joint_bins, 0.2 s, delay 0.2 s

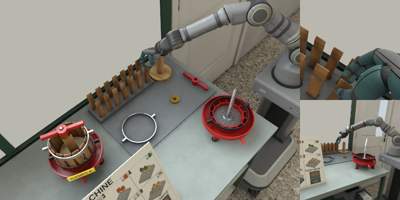R joints 59 47 19 71 129 -32 -97, 481 -473 128, 34 0 -94, 0 -100 0, 19, tips 13 23 104, 20 55 105, 5 55 105. Torso joints 577. Base. Camera 1016 195 1024, -37 -46 -80, -73 69 -6

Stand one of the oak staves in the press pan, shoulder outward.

128 128 128 128 128 128 128 26 128 130 128 128 125 128 128 126 128 128 128 128 128
